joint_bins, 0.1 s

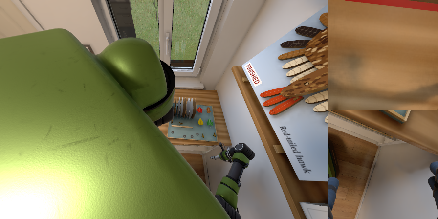R joints -23 16 70 17 -106 23, 510 3 829, 26 14 -96, 97 -4 25, 126, tips 0 -75 146, 12 74 147, -12 74 147. L joints 90 27 49 -41 -62 -100, 14 780 810, -1 1 -100, -90 43 1, 126, tips 0 95 132, 12 -91 136, -12 -91 135. Torso joints 732. Base. Head 64 59. Camera 61 64 1722, 22 46 -86, 90 -43 0

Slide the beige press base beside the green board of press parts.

128 128 128 128 128 128 255 128 128 128 128 128 128 128 128 128 125 124 134 128 123 130 255 128 128 128 128 127 127 128 127 127 128 128 128 128 128 128
